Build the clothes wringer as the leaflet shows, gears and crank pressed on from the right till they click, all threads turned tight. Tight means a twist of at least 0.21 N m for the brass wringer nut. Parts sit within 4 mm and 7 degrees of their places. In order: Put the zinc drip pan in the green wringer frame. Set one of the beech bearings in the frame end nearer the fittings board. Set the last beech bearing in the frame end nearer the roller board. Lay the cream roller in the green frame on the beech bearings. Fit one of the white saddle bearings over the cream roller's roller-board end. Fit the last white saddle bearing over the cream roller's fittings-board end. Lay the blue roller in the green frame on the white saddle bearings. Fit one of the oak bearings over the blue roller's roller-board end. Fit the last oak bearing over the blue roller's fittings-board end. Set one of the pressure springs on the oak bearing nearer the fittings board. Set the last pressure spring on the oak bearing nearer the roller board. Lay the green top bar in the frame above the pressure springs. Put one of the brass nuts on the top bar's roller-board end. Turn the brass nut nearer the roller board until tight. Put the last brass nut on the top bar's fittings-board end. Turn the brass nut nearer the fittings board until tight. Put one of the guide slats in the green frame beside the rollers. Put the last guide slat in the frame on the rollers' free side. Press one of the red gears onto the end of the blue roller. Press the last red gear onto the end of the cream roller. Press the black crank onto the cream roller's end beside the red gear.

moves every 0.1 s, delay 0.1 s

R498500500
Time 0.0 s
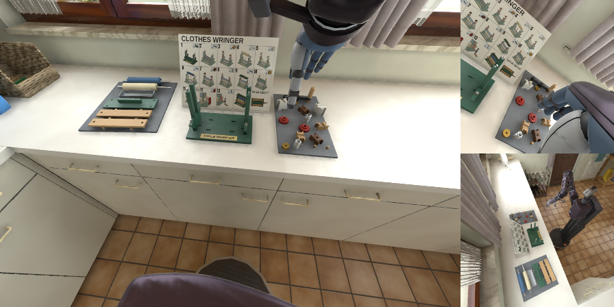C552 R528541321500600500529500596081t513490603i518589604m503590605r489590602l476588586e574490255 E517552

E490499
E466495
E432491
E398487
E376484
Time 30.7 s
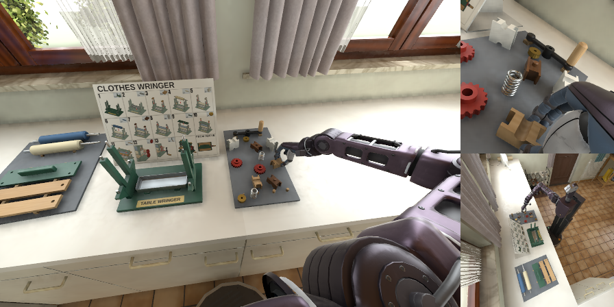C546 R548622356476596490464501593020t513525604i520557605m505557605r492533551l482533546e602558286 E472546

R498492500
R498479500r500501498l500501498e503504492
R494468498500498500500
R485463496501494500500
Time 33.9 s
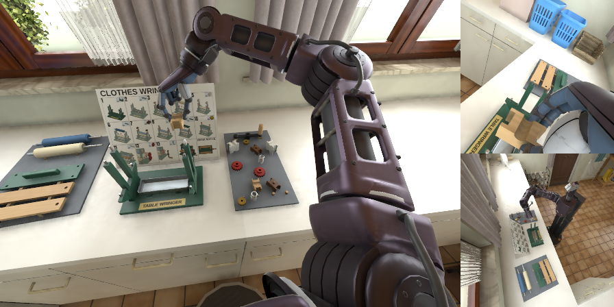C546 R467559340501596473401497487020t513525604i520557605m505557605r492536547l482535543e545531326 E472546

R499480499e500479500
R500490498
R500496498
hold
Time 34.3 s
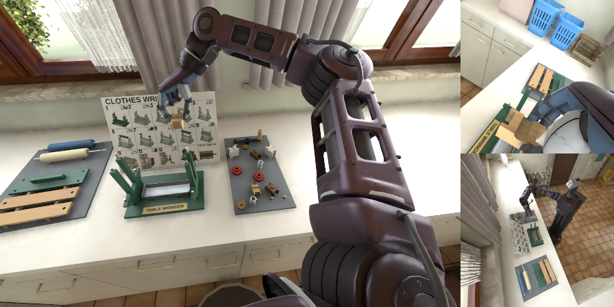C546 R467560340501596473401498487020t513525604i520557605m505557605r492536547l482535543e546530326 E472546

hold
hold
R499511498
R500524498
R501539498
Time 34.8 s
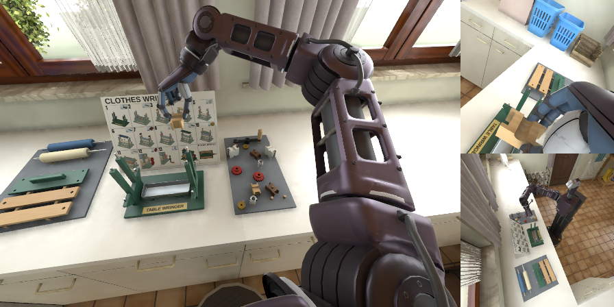C546 R466562340501596473401497487020t513525604i520557605m505557605r492536547l482535543e546532326 E472546

R501546499e508521504
R501550498500501500500t502525490m500486494r500501500e506520504
R500546498e505519503
R500537498e504518502
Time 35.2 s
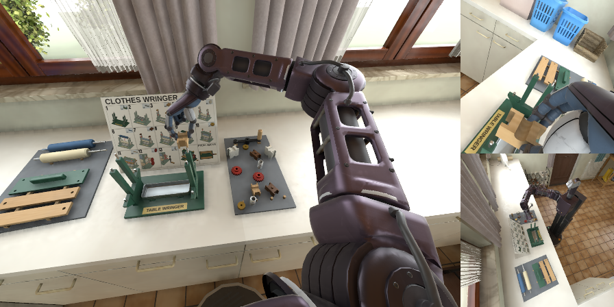C546 R467580340501596473401497488020t513525604i520557605m506557605r492536547l482535543e548541327 E472546

R500526498e503513501
R500514499e502506500
hold
hold
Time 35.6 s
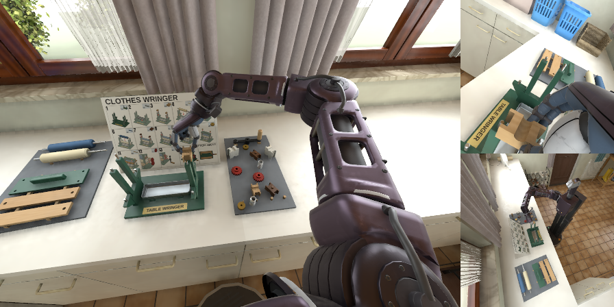C546 R467589340501596473401497488020t513525604i520557605m506557605r492536547l482535543e549544328 E472546

R499498498
hold
hold
hold
R500499498
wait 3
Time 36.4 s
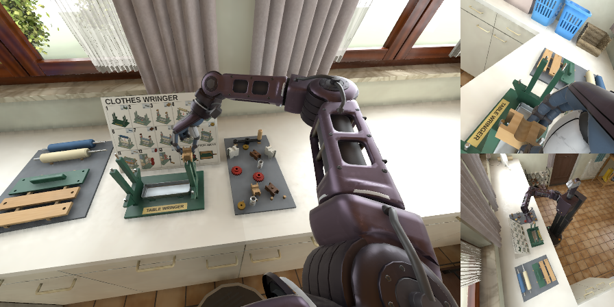C546 R467589340501596473401497488020t513525604i520557605m506557605r492536547l482535543e549544328 E472546

R499500498500501500500
R498501499499503499500t504526490
R498503499499503499500
R499504499500502499500
R499505499
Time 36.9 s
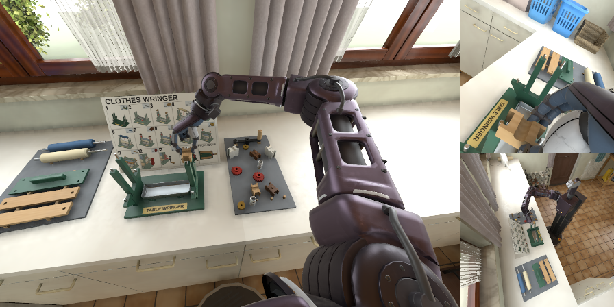C546 R467590340501596472400498491020t513524604i520557605m506557604r492536547l482535543e549544328 E472546

R499505499
R499506499
R500506498
R500504498
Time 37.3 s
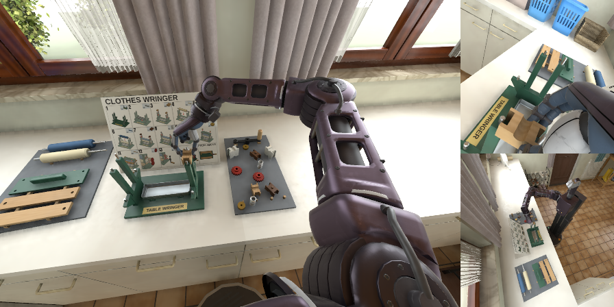C546 R467593340501596472400498492020t514524604i520557605m506557604r492536547l482535543e549545328 E472546

hold
R500500499
hold
hold
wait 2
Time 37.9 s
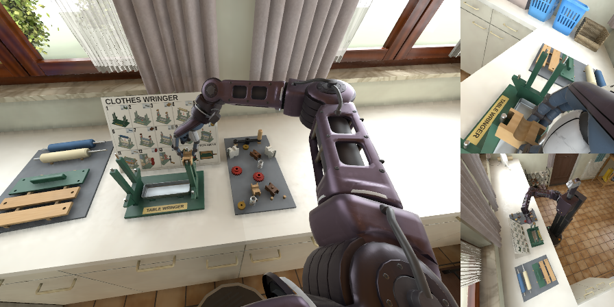C546 R467593340501596472400498491020t514525604i520557605m506557604r492536547l482535543e549546328 E472546

R500500499
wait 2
R500505498499500500500t502523491i498488496m498488495
R500510498497500500500t502521492i498489497m498489496
R500513499494500499500t502519493i499490497m499490496
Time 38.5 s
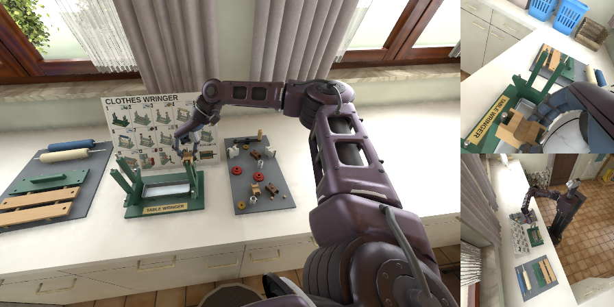C546 R467595340501596471400498491020t513525604i519557605m505557605r492536547l482535543e549547328 E472546

R500513500491500499500t502518494m500490497
R500514500490500499500t502517495i499490498m500491497
R500514499490500499500t502516495i499491498
R500514499490500498500
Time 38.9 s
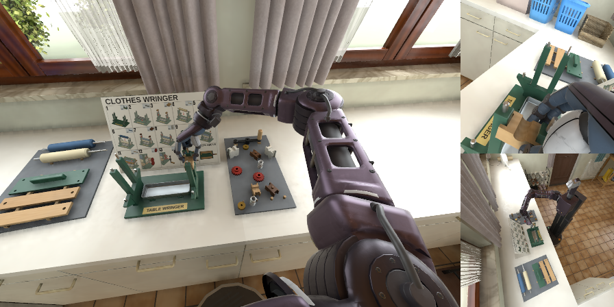C546 R467600340502591459400498492021t513524604i520557605m505558605r492536547l482535543e545552329 E472546

R499514500490500498500
R499517500491500498500t502515495e488511501
R500521500492500499500
R500527499
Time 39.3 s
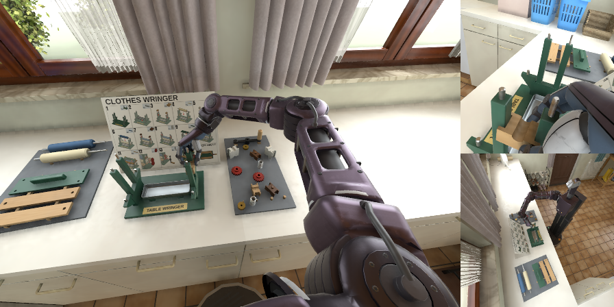C546 R467607340504585448400499491021t513524604i520557605m505558605r492536547l482535543e540558330 E472546

R500533499497500500500
R500532499
R500528498
R500517498
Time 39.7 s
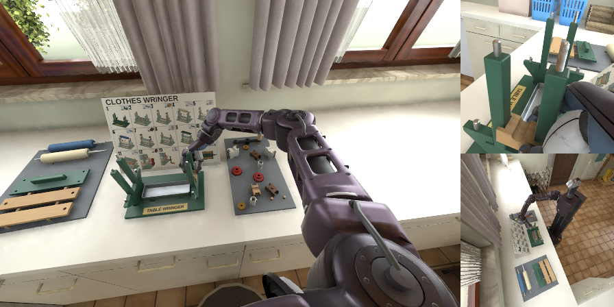C546 R467619340504584445400499491021t513524604i520557605m505558605r492536547l482535543e538565329 E472546

hold
R500501498
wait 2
Rt501508498i499496499m500496499
Rt499500500i500500501m500499500
Rt500498500i500502500m500502500
Rt500496500i500504500m500504500
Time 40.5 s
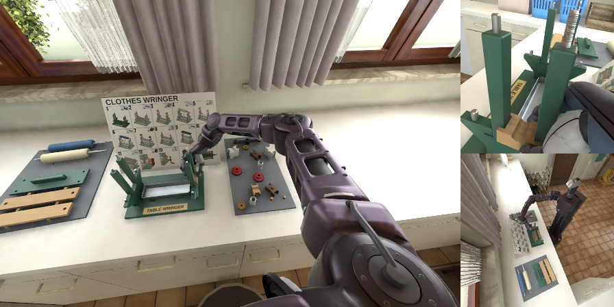C546 R467621340504584445400499491023t512523604i520558606m505558605r492536547l482535543e538566329 E472546

Rm500504500
Rm500502500
Rm500499500
Rt500499500m500499500
R499491499
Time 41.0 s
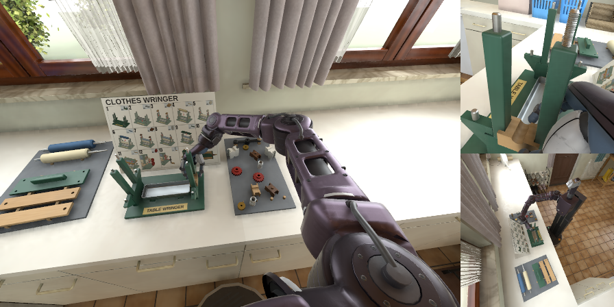C546 R467621340504584445400499491030t513520604i520562606m505561605r492536547l482535543e538566329 E472546

R499477500e505484501
R500458500504501500500t500498500r500500501l500500501
R500443498510500501500r500498503l500499503
R500437496517500502500t500498500m500501500r500497504l501498505
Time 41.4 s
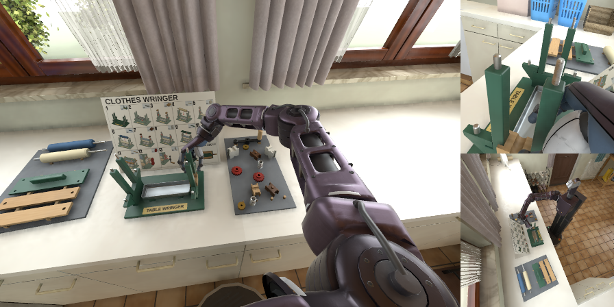C546 R467610340504585448400499492031t512518604i520562606m505561605r492536548l482535543e540561329 E472546

R500439495523500503500r500499504e524454495
R501448495523500503500t500497500i500502499m500502500r500500503l500500503
R504459495517500502500r500500502l500500502
R513473496509499501500i500501500r500500502
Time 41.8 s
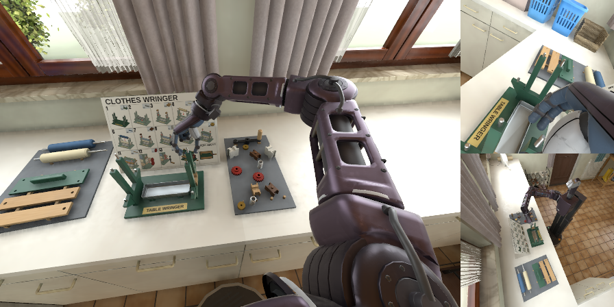C546 R467587340500597476400498492035t512516604i520563605m506563605r492534553l482533548e550542328 E472546

R525485498l500500501
R537500498499498500500r500500502l500500501
R547513497498498499500
R551525495498498499500e539513485
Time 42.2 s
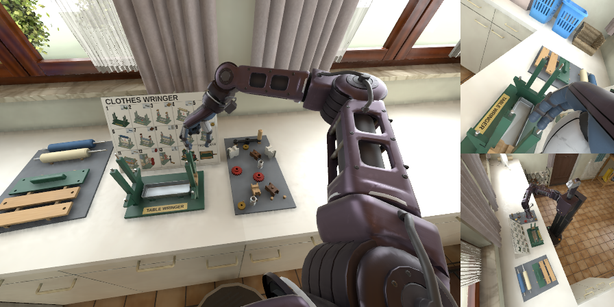C546 R481585340500598478401498490036t512515604i520563605m506563605r492534555l482533550e562543324 E472546

R552535495498498499500
R551541495499498499500
R551544496499498498500
R550544497
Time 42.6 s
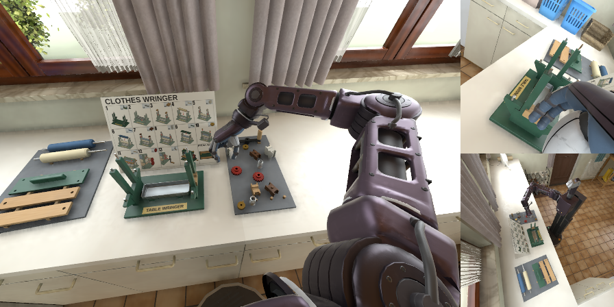C546 R501600338502597476401499487036t512515604i520563605m506563605r492534555l482533550e576550316 E472546

R550544496498498499500
R545540496
R538535497499499499500
R526529498
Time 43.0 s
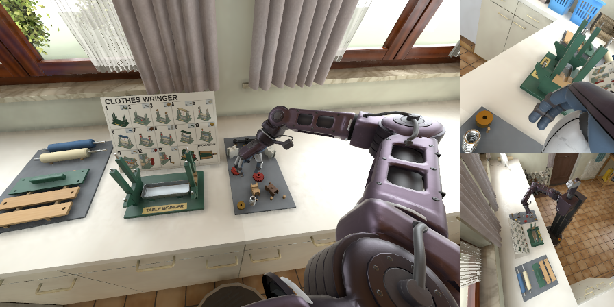C546 R519616337503597474401499486036t512515604i520563605m506563605r492534555l482533550e584555309 E472546

R513527499
R504521499
R500511499
hold
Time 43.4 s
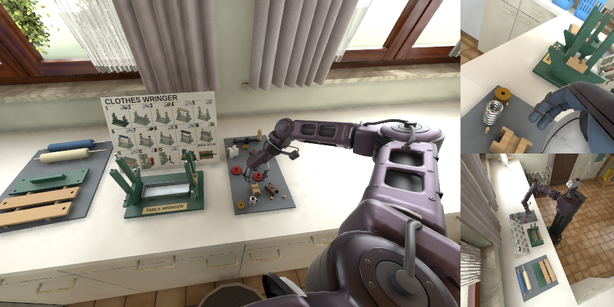C546 R523624337503597474401500486036t512515604i520563605m506563605r492534555l482533550e585558309 E472546

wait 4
R498499500
hold
R498499500
hold
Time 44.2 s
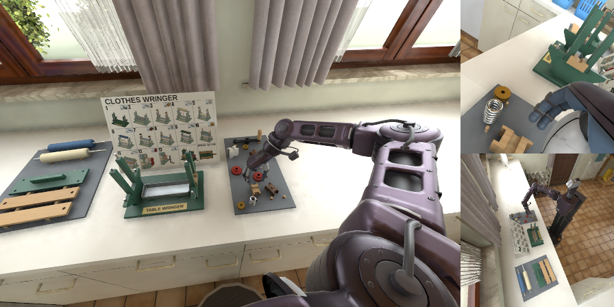C546 R522624337504597474401500486036t512515604i520563605m506563605r492534555l482533550e585558309 E472546

hold
R498511499500499500500e495499505
R498521499e491503508
R498526499500499499500e491508507
R499523499t500506500i500494500m500494500e493510505
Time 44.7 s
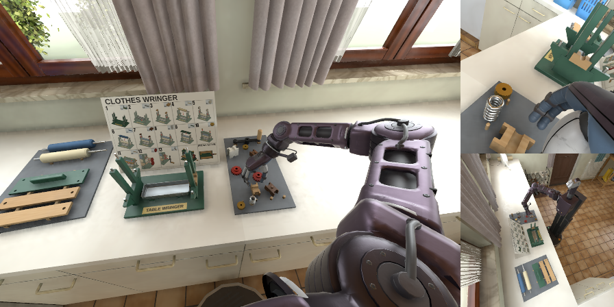C546 R522629337504597474401500485036t512515604i520563605m506563605r492534555l482533550e582559311 E472546

R499514499t500512500i500488500m500488500e496504503
R500506499t500509500i500492500m500492500e498501502
Rt501507499i499496499m500497499e500501500
Rt502517495i499493497m499494497r500500498l501500498
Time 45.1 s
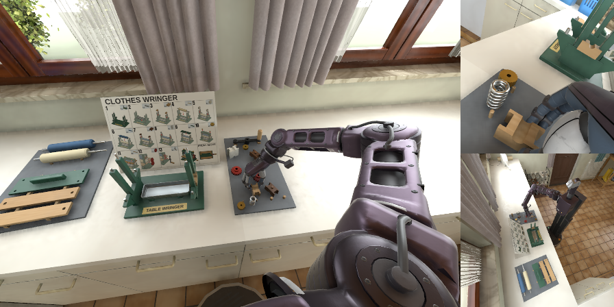C546 R522634337504597474401500484023t512521605i520556606m506556606r492534555l482533550e581560312 E472546

Rt503527489i498488495m499489494
Rt503527489i498487495m499488494r500500498
Rt503527489i498485495m499486494r500500498l501500498
Rr500500498
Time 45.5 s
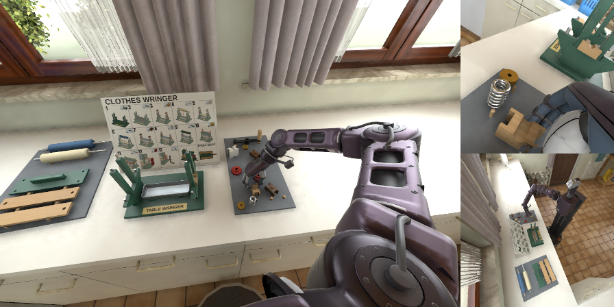C546 R522635337504597474401500484020t513524604i519556605m505556604r492534553l483533548e581560312 E472546

R499499499r500500498l500500498
Rm500487495r500500498l500500498
hold
R499492499t502527489r499500498l500500498
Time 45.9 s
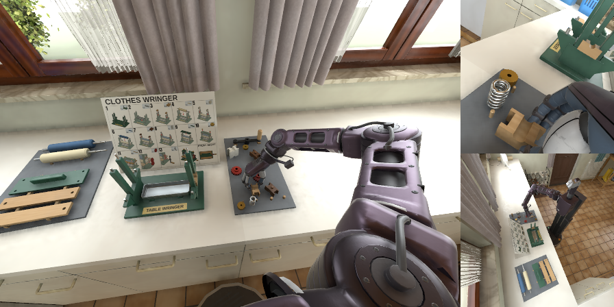C546 R522635337504597474401500484020t513524604i520556605m504556605r492534550l483533545e581560312 E472546

R499479499
R504466498500502500500
R512460496500505500500r500501498l500501499
R523458493500509500500
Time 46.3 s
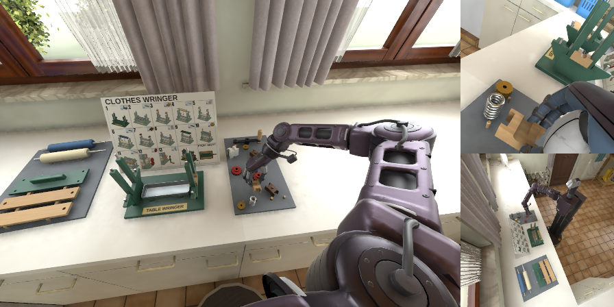C546 R524624336504597474401501487020t512524604i520556605m504556605r491534549l482533544e586557308 E472546

R534457491500513500500
R541457489499515500500
R545456489499517500500
R545456488499517500500
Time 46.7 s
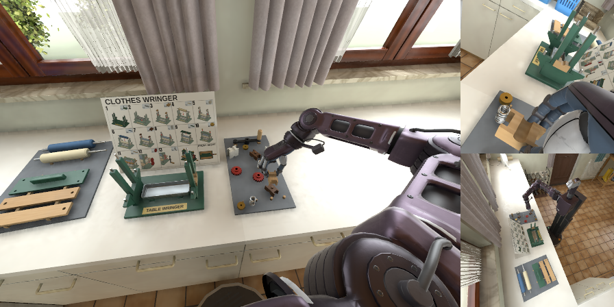C546 R539607333499597474400500507020t512524604i520556605m504556605r492535548l482534543e599555291 E472546

R544456489500518500500
R544456489500518500500
R545457489500517500500
R545457489499517500500
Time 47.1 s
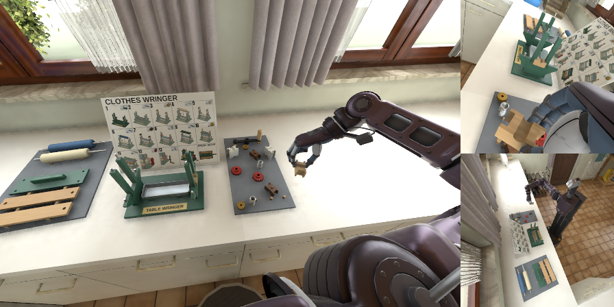C546 R556590329492597476405500531020t512524604i520556605m504556605r492535548l482534543e606556274 E472546

R542459490499516500500
R535464492499514499500e503458472
R526472494500511499500e500464479
R516482496500507500500e499477486
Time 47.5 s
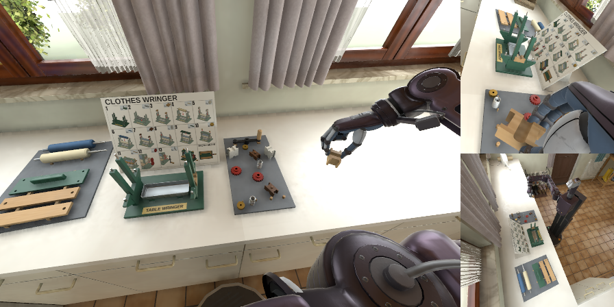C546 R571576325488597477413500549020t512524604i520556605m504556605r492535548l482534543e608543262 E472546

hold
R501498500
hold
hold
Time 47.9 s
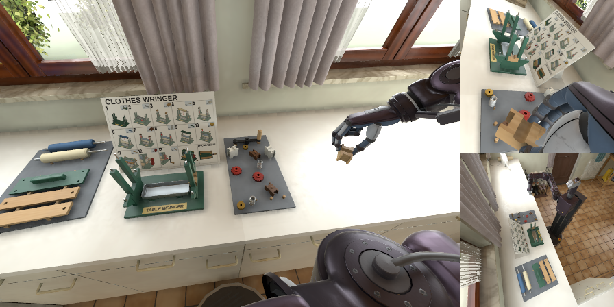C546 R573574325486597478414500551020t512524604i520556605m504556605r492535548l482534543e608541260 E472546

hold
hold
R498500501
R498501501
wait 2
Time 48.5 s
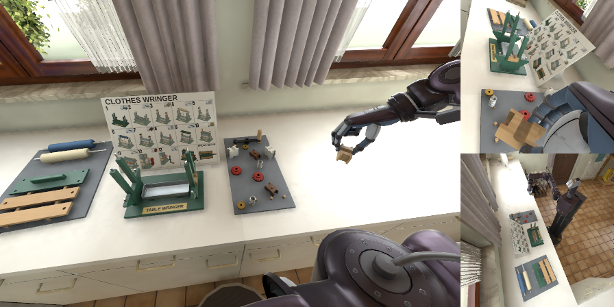C546 R573574325487597478414500551020t512524604i520556605m504556605r492535548l482534543e608542260 E472546

hold
B500501501
B504507509
B509518525
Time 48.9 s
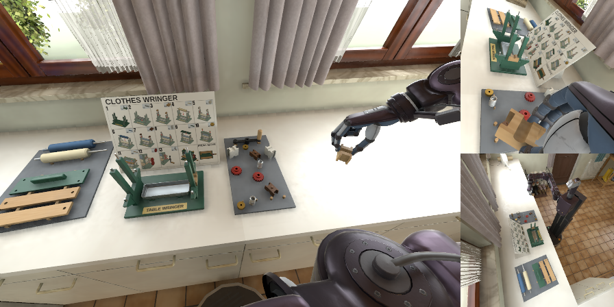C546 R572574325486597478414499551020t512524604i520556605m504556605r492535548l482534543e607542261 E472546

B515530543
Rt502527489r500501499l500501500 B520541558
B523548567
B524550570
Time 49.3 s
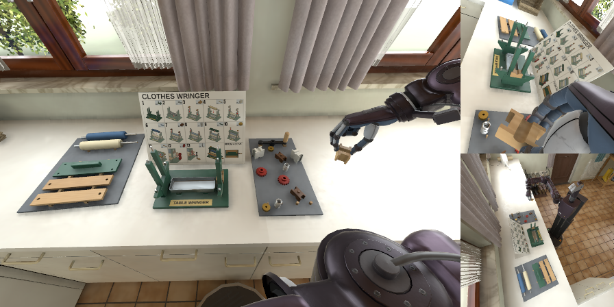C546 R572574325487597478414500551020t511524604i520556605m504556605r492535547l482535543e607541260 E472546

B523547566
B520541558
B515531544
B509519527
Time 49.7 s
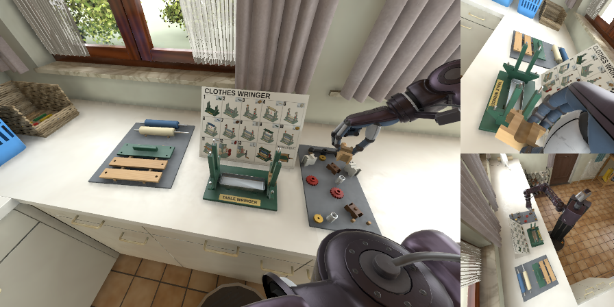C546 R573574325487597477414500551020t511524604i520556605m504556605r492536547l482535543e609541260 E472546

B505508513
B508507514
B517514529
B528525547
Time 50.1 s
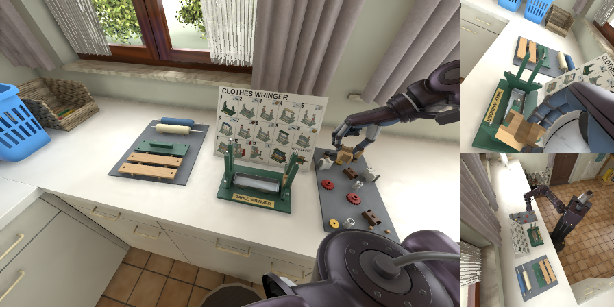C546 R572575326486596478414499551020t511524604i520556605m504556605r492536547l482535543e604542262 E472546

B535533561
B540538568
B539538569
B536535564
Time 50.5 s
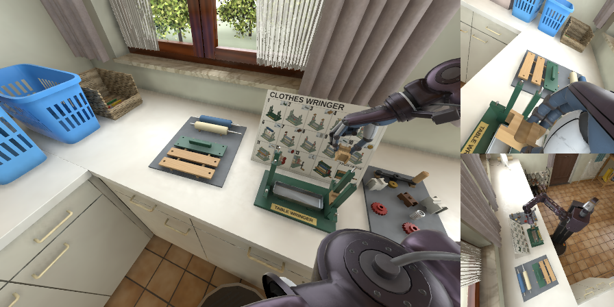C547 R572574325487597477414500550020t511524604i520556605m504556605r492536547l482535543e609541259 E472546

B530529554
B522520538
B511509519
hold
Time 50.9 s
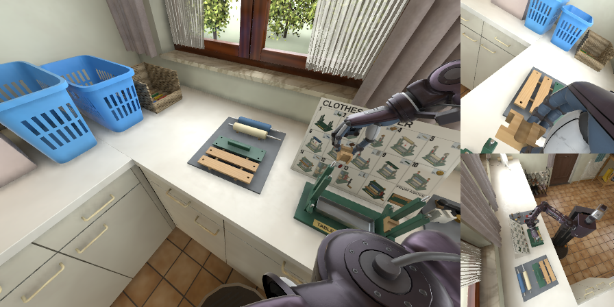C546 R574574325487597477414500551020t511524604i520556605m504556605r492536547l482535543e610541259 E472546

hold
hold
hold
hold
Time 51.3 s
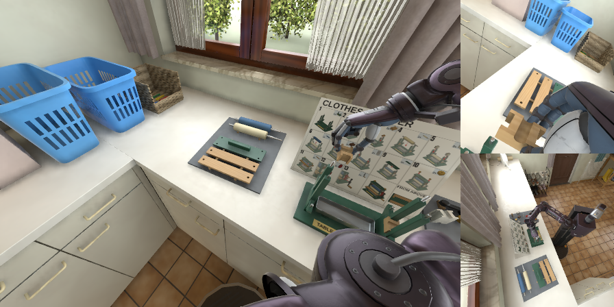C546 R572574325486597478414500551020t511524604i520556605m504556605r492536547l482535543e607542261 E472546

hold
hold
hold
hold
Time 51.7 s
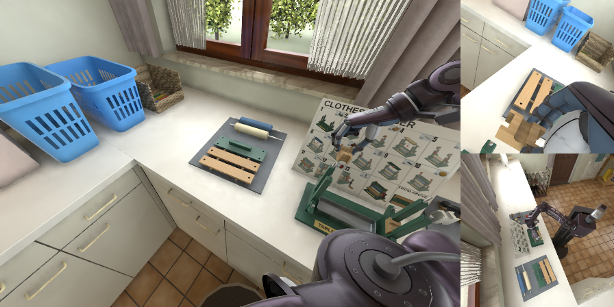C546 R573574325487597478414500551020t511524604i520556605m504556605r492536547l482535543e608542260 E472546

hold
R498509500500501500500e500497497
R498519499500502500500e499493496
R499528499e499494497
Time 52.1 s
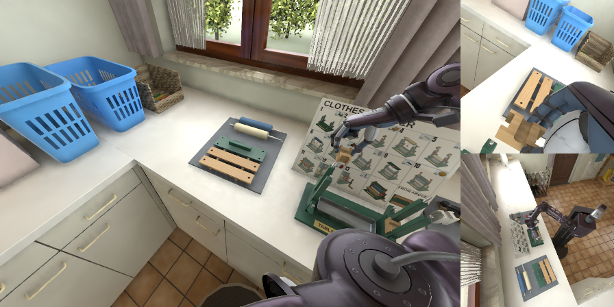C546 R573578325486597478414500552020t511524604i520556605m504556605r492536547l482535543e608540259 E472546

R499530499500501499500e500500498
R499527500500501499500
R498520500
R498511500t504527489r500501500
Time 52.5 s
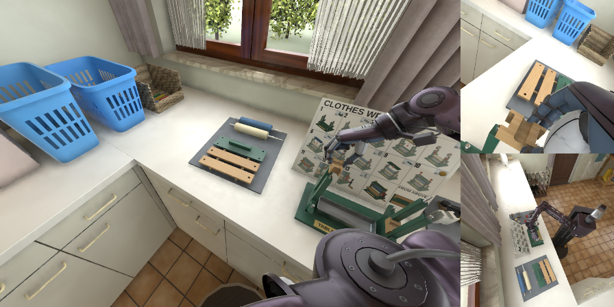C546 R573588325487597478415500553020t511524604i520556605m504556605r492536547l482535543e608540259 E472546

hold
hold
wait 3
R499499501
hold
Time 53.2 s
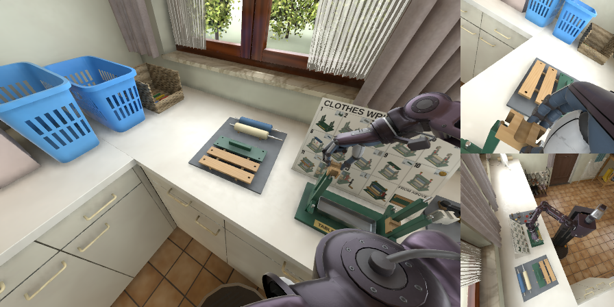C546 R573589325487597478415500553020t511524604i520556605m504556605r492536547l482535543e608541259 E472546

hold
hold
R499500500500501500500
R499501501500502500500
R499502501500503500500
